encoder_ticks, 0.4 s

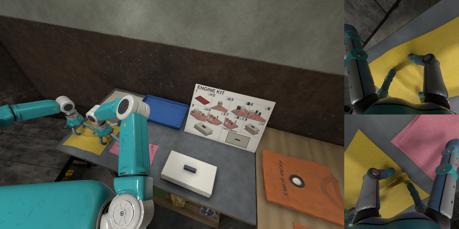R joints 109 25 -114 79 -62 57 88, 497 -56 15, 0 0 -100, -90 44 0, 41, tips 0 -27 123, 96 0 109, 0 27 123, -96 0 109. L joints 98 27 -104 59 -68 69 34, 579 119 13, 1 0 -100, 98 -19 1, 40, tips 0 26 123, 96 0 108, 0 -27 123, -94 0 111. Torso joints 362. Base. Camera -53 -357 782, 68 -8 -72, -9 -100 3
3285,2334,749,2951,1345,2692,3054,41,0,-27,123,96,0,109,0,27,123,-96,0,109,3158,2360,868,2717,1276,2828,2437,40,0,26,123,96,0,108,0,-27,123,-94,0,111,362,0,0,2048

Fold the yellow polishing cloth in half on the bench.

3284,2334,750,2949,1345,2693,3052,25,0,-20,124,96,0,109,0,18,123,-95,0,109,3158,2361,865,2724,1270,2819,2450,18,0,19,123,96,0,109,0,-23,123,-97,0,108,361,0,0,2048
